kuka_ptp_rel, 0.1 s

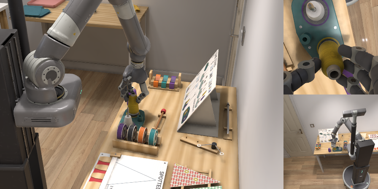R joints -37 36 9 117 -8 33 -111, 371 350 117, -8 5 -100, -84 53 10, 38, tips 0 -29 176, 30 21 177, 0 32 179, -30 21 177. Torso joints 900. Base. Camera 416 -1146 1010, 0 86 -51, 100 1 1

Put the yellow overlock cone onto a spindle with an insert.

GRIP(41.3)
SET_thumb({thumb_x 0.0, thumb_y -1.2, thumb_z 0.0})
SET_index({index_x 0.0, index_y 2.3, index_z -0.1})
SET_middle({middle_x 0.0, middle_y 1.3, middle_z -0.1})
SET_ring({ring_x 0.0, ring_y 2.7, ring_z -0.1})
